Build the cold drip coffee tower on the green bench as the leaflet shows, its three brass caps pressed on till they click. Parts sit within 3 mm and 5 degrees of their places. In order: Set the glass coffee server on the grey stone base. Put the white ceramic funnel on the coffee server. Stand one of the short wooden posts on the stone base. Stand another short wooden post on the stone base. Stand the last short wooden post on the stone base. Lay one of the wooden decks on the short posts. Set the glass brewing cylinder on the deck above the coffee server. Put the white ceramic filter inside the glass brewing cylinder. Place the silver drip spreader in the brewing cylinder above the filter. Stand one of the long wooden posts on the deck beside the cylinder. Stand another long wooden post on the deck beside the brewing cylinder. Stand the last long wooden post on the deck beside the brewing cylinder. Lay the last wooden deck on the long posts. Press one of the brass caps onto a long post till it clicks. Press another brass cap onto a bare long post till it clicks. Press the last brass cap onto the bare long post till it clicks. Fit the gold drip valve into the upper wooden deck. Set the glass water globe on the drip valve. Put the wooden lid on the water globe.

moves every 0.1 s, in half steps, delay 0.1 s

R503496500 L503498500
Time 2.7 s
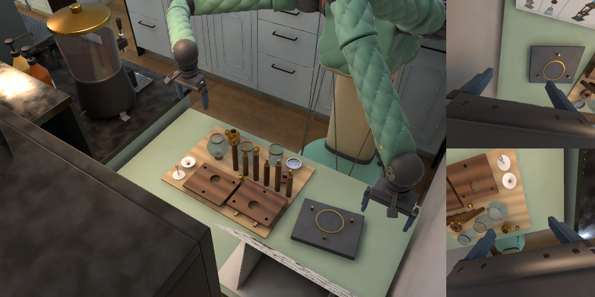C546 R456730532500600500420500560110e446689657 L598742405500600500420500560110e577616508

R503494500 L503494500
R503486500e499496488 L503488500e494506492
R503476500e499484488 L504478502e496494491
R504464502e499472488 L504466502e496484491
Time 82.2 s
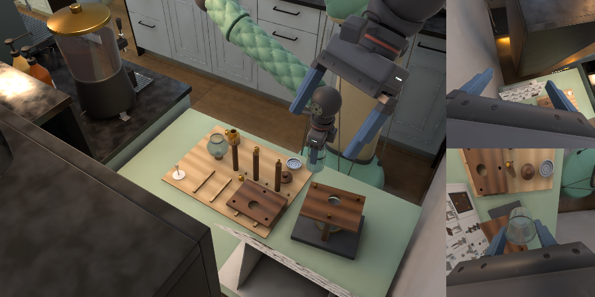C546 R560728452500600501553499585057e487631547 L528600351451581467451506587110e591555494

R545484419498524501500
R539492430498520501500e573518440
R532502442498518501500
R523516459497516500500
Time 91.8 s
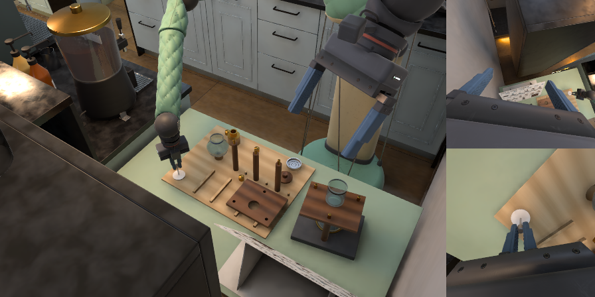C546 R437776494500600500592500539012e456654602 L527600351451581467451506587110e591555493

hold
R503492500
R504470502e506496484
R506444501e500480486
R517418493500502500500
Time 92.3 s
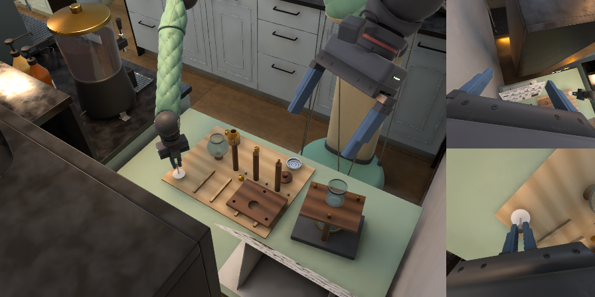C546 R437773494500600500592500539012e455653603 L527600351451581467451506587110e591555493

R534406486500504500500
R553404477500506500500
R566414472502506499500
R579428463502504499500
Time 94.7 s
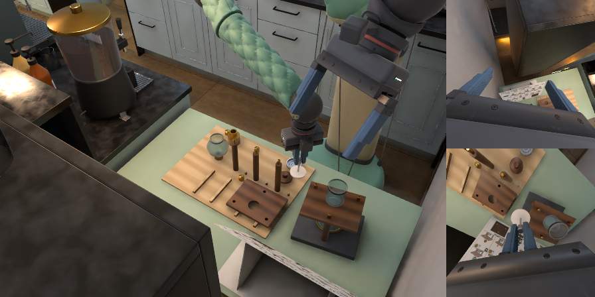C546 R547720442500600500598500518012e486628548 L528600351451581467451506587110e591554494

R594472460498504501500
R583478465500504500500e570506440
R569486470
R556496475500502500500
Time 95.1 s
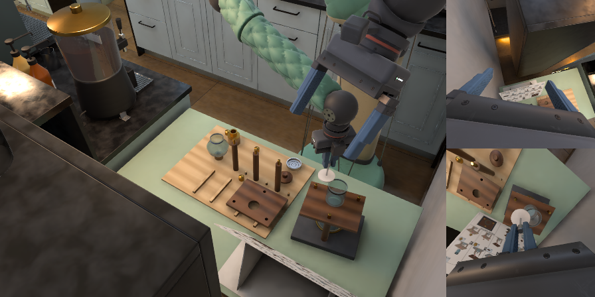C546 R565716434500600500599500515012e499626537 L528600351451581467451506587110e591554494

R543506484498502501500
R523506494
R507500500499502498500
hold
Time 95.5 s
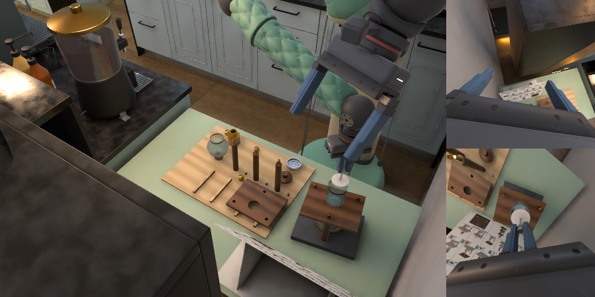C546 R571718431500600500599500514012e503628534 L528601351451581467451506587110e591555494

hold
hold
hold
R500496503
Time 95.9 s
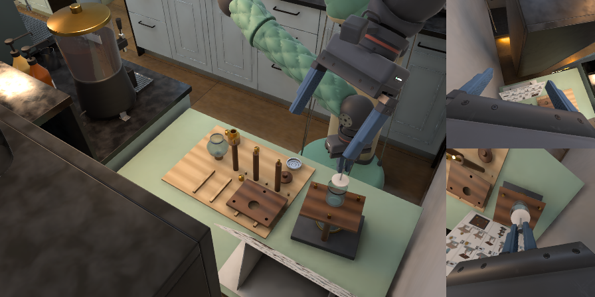C546 R571718431500600500599500514012e503628534 L528600351451581467451506587110e591554494

R498496504
hold
R499496506
hold
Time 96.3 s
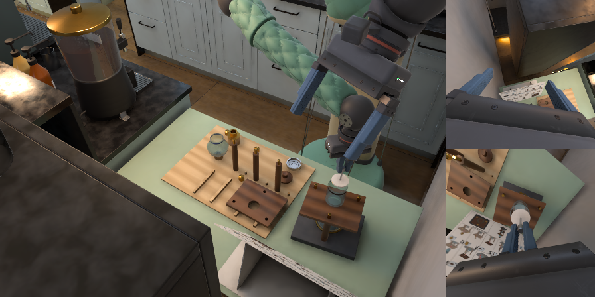C546 R571718432500600500599500514012e503628534 L528601351451581467451506587110e591554494

hold
R498512504
R496526505
R499528506
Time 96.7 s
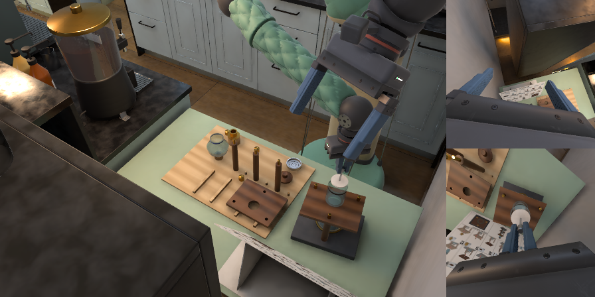C546 R571720432500600500599500514012e503628534 L528600351451581467451506587110e591554494

R501518504
R501516504
R498518504
R498526504
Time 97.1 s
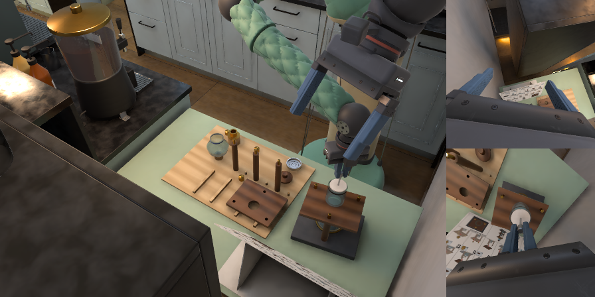C546 R571726432500600500599500514012e504632534 L528601351451581467451506587110e591554494

R501532504
R501536504
R500536503
R500536503
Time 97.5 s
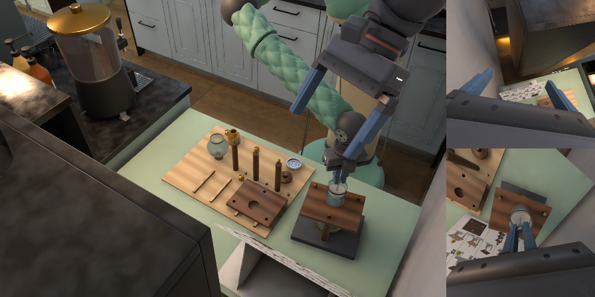C546 R571734432500600500599500514012e505637533 L528600351451581467451506587110e591555494

R500536503
R500528503
R500518503
hold
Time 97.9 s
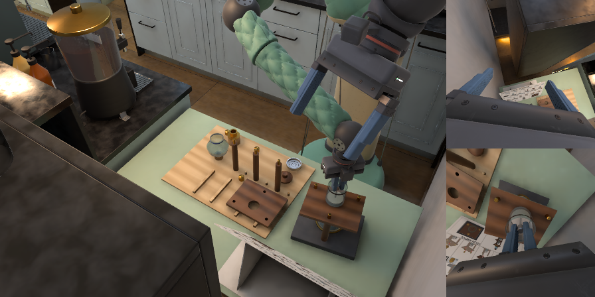C546 R570740432500600500599500514012e506641533 L528601351451581467451506587110e591554494

hold
R501498504
hold
R501498504500500500510
R500498503500500500508
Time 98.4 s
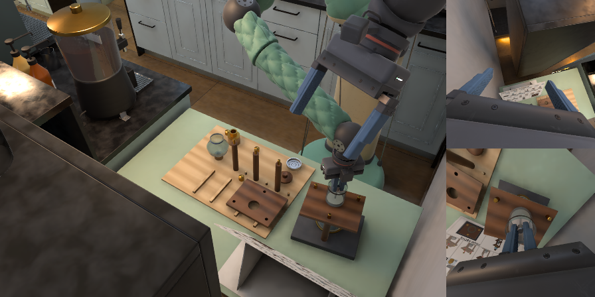C546 R571741432500600500599500514018e506641533 L528600351451581467451506587110e591555494

hold
hold
R501490504
R501470504
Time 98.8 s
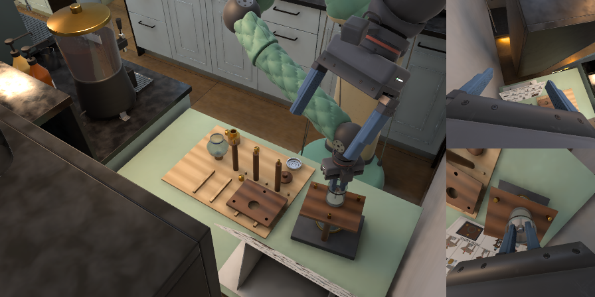C546 R571741432500600500599500514020e506641533 L528601351451581467451506587110e591554494

R498448511500502500510
R487448541500506500500
R478464575500510500520
R470494595500512500500
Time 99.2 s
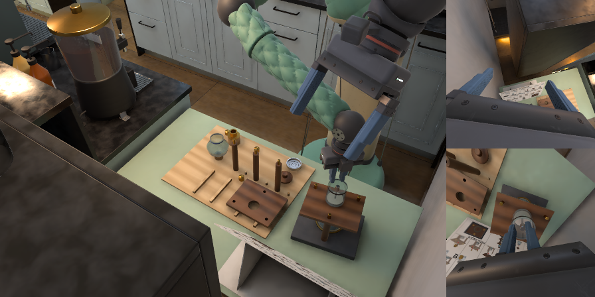C546 R568732440500600500600500510020e498635538 L528601351451581467451505587110e591554494

R469518601500514500529e443504548
R470534603500514500500
R472536599500512500532
R472540599502512499500
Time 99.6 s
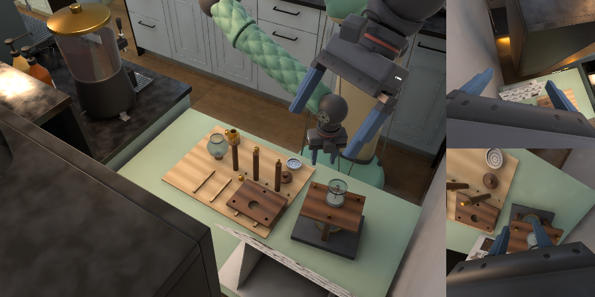C546 R562738460500600499600500500058e485634549 L527600351451581467451506587110e591555494

R472542599503514500510
R473548596503514500500
R474550590500512500505
R474554585500512500500e468534548
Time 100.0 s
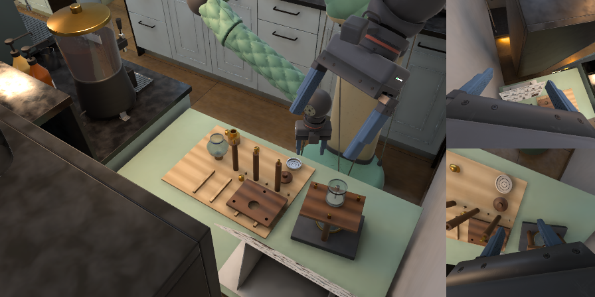C546 R556748480500600500600500491073e475639561 L528600351451581467451506587110e591555494

R477560578500512500500e476534539
R482562564500512500500e481540536
R485566558500510500500e488548531
R488572548500510500500
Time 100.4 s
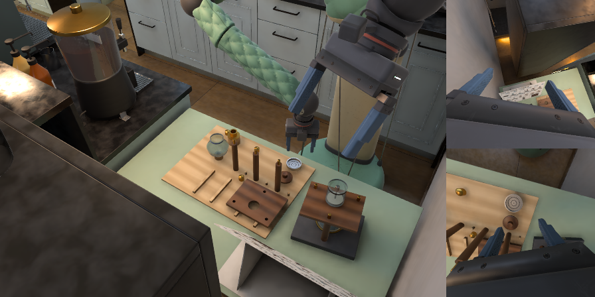C546 R551762494500600500598500482073e470646570 L527600351451581467451506587110e591555493

R491574536501510502500
R496568522501510502500
R499556513500508500500
R502530506
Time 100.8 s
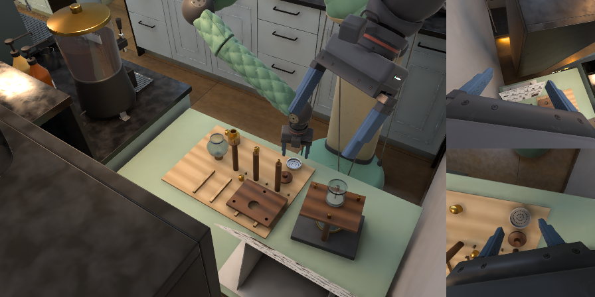C546 R549776499500600500597500476073e470656573 L527600351451581467451506587110e591555493

R501508502
hold
hold
hold
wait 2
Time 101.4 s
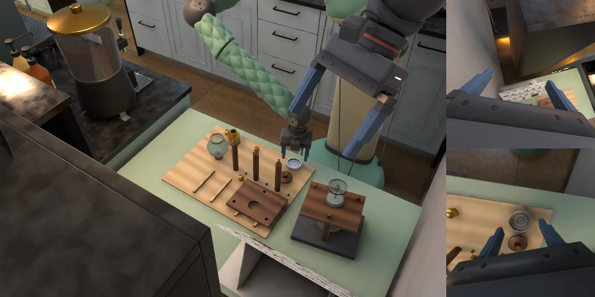C546 R549778499500600500597500475073e471657573 L527600351451581467451506587110e591555493

R502498499
hold
hold
hold
R502518503e510512490
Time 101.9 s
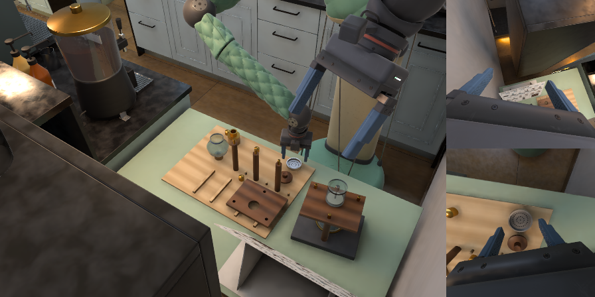C546 R549778499500600500597500475073e471657573 L527600351451581467451506587110e591555493

R502538503
R502542503
R501534502
R501518502
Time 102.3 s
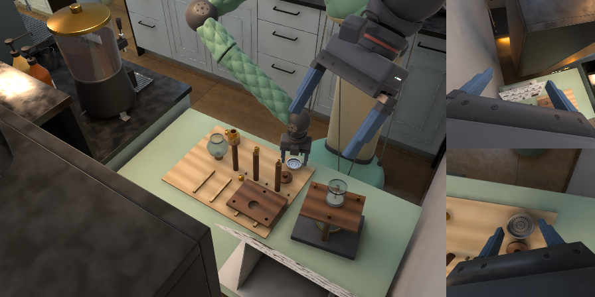C546 R549785499500600500597500475073e472660572 L527600351451581467451506587110e591555493

R503504500
hold
R501498502500500500494
R501498502
hold
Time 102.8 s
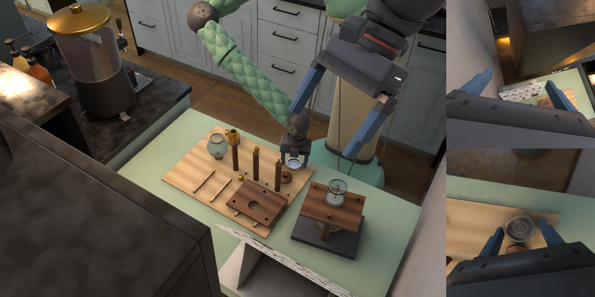C546 R549787499500600500597500475073e473662572 L527600351451581467451506587110e591555493

R503496500500500500494
hold
R501498502500500500494
hold
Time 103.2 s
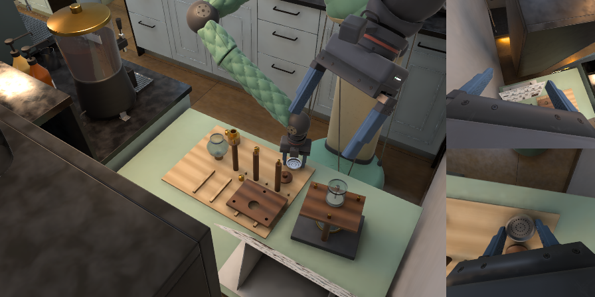C546 R549787499500600500597500475061e473662572 L527600351451581467451506587110e591555493

R501498502498500501494
hold
R501498502500500500494
hold
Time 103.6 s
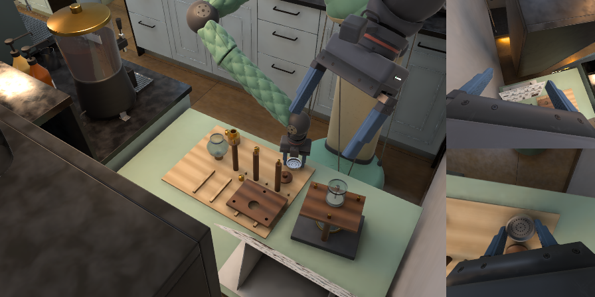C546 R549787499500600500597500475057e473662572 L527600351451581467451506587110e591555493

hold
R503472500
R503442500500502500500e492470496
R504412495500506500500e488454497
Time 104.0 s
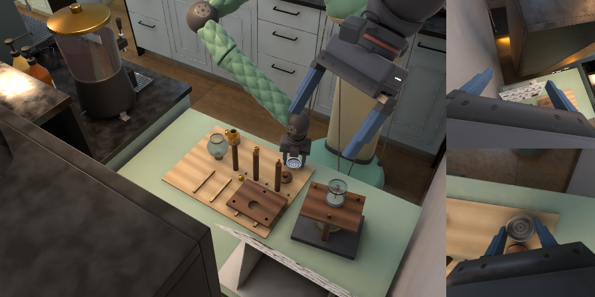C546 R549785499500600500597500475057e472661572 L527600351451581467451506587110e591555493

R506398488501508502500e488450497
R510392476501508502500e497448485
R514394465500508500500e502448479
R518396450500508500500
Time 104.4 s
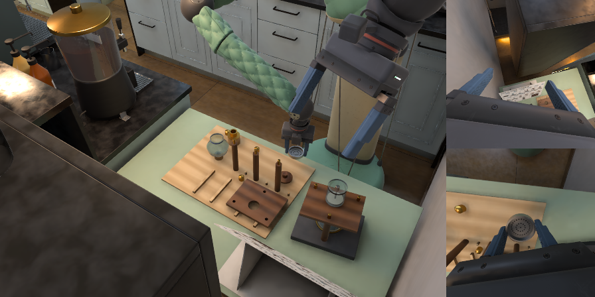C546 R550763495500600500595500470057e469646571 L527600351451581467451506587110e591555493

R521406440500508500500
R526414427500508500500
R529424420500508500500
R530434415500508500500e545478439
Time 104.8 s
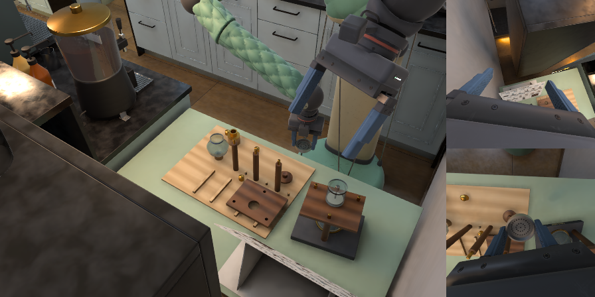C546 R555744482500600500593500464057e474638563 L527600351451581467451506587110e591555493

R531442409500508500500
R531450406500508500500
R532456403498508501500
R535464401498508501500
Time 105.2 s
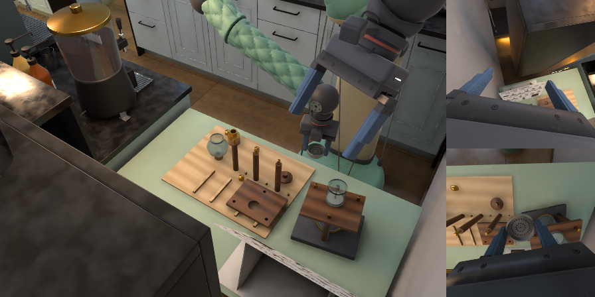C546 R561732462500600501591500458057e485634550 L527600351451581467451506587110e591555494

R535470401498508501500
R531476409498508501500
R527482417497506500500
R521496433499506498500
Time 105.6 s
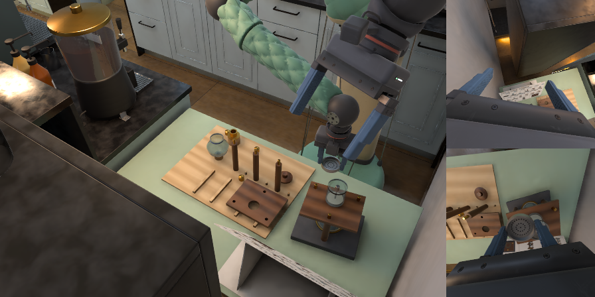C546 R568727441500600501588501453057e498635538 L528601351451581467451506587110e591555494

R515508455
R506508478498502501500
hold
hold
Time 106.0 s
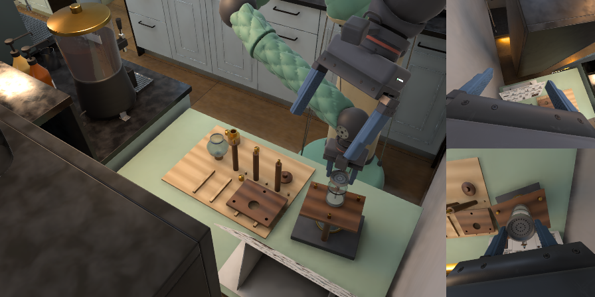C546 R571728432500600501587500451057e504637534 L528601350451581467451505587110e591555494

R501496504
hold
hold
hold
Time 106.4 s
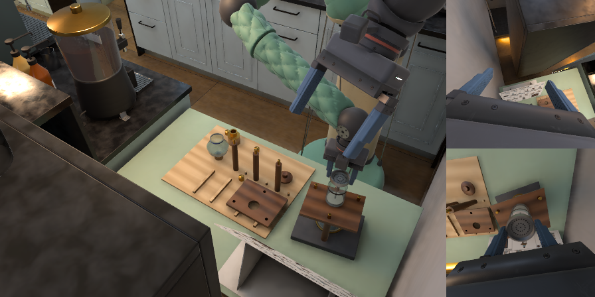C546 R571728432500600500587500451057e504637534 L528600351451581467451506587110e591555494

R499498506
hold
hold
hold
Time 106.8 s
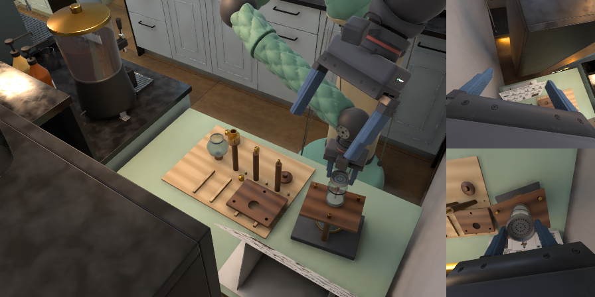C546 R571729432500600500587500451057e504637534 L528601350451581467451506587110e591555494

hold
R498510501
R498524501
R500526503
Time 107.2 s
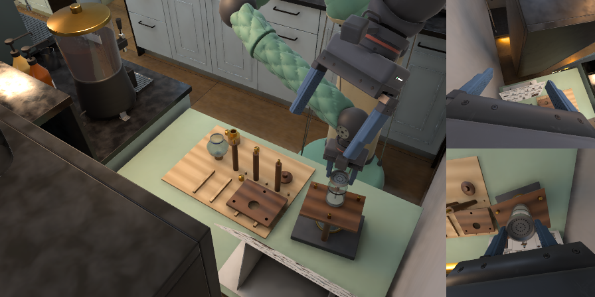C546 R571730432500600500587500451057e504638534 L528600351451581467451506587110e591555494

R500518503
R500514503
R500512503
hold
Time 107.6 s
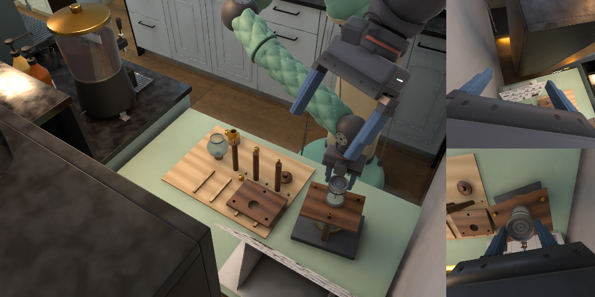C546 R571735432500600500587500451057e505641534 L528601350451581467451506587110e591555494

hold
hold
R500498503
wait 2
R500498503500500500515
hold
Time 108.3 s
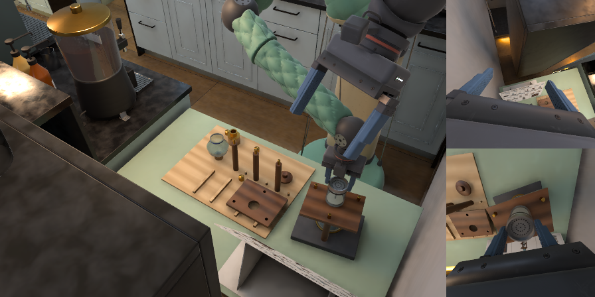C546 R571736432500600500587500451057e505641534 L528600351451581467451506587110e591555494

hold
hold
R499482506
R497456507
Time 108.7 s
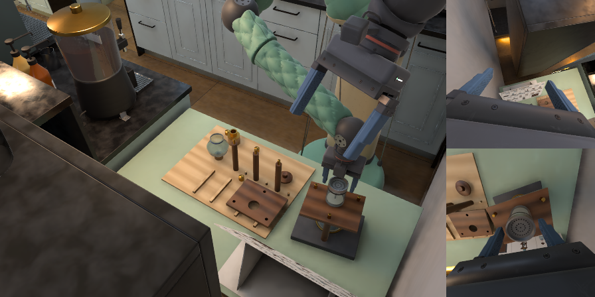C546 R571736432500600500587500451072e505641534 L528601350451581467451506587110e591555494

R482442520500500500491
R458448547e457472529
R434470569500500500483
R424490576
